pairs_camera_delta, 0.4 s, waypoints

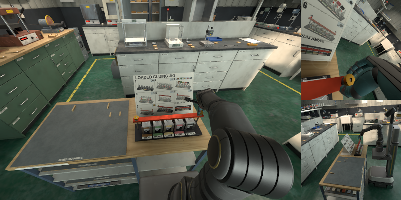R 295 73 655, -1 76 66, 68 -48 56, 28, tips 13 19 104, 18 60 105, 3 60 105. Base. Camera 633, 0 -75 -67

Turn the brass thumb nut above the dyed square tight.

position x=+3 y=-1 z=-1 rotation rx=+0.7 ry=-29.4 rz=-26.4 grip=+1 thumb thumb_x=+0 thumb_y=+0 thumb_z=+0 index index_x=+0 index_y=-1 index_z=+0 middle middle_x=+0 middle_y=-1 middle_z=+0
